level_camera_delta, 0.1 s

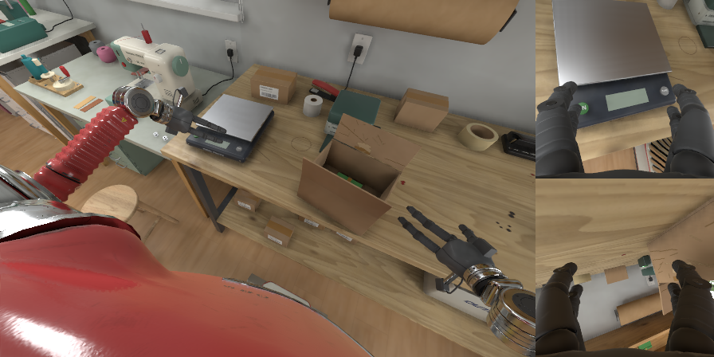R 428 508 215, 10 47 88, -94 -23 24, 126, tips 18 -74 147, 18 74 147, -18 74 147, -18 -74 147. L -211 489 554, 51 75 42, 78 -20 -60, 126, tips 18 74 147, 18 -74 147, -18 -74 147, -18 74 147. Camera 586, 0 81 58, 100 0 0

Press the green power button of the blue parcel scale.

R501508501503500499500t500500500i500500500m500500500r500500500 L501504503501501499500
